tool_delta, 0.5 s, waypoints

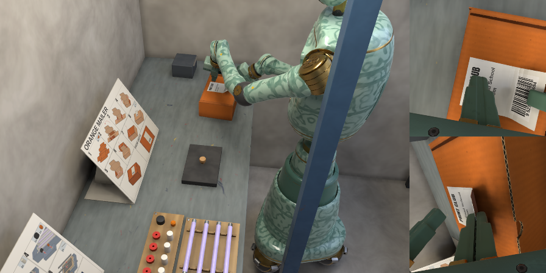R 127 1059 1545, -75 64 18, 62 77 -15, 0. L 50 1037 1562, -9 93 36, 96 18 -21, 0. Base. Camera 1968, 0 67 74, 100 -1 0

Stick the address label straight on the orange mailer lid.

R500499500500500500515 L489506535500501501500 B500500500
